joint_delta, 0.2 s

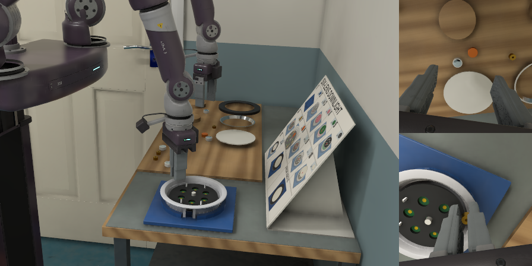R joints -26 42 40 79 2 19 -17, 410 -13 66, 0 1 -100, -67 74 1, 13. L joints 32 40 15 109 2 16 -44, 370 377 140, 1 -1 -100, 18 98 -1, 72. Torso joints 807. Base. Camera 718 -951 553, -25 90 -36, 96 28 4

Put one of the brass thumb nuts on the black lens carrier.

R574534474458478531535494 L500500500500499500501500 B500500500
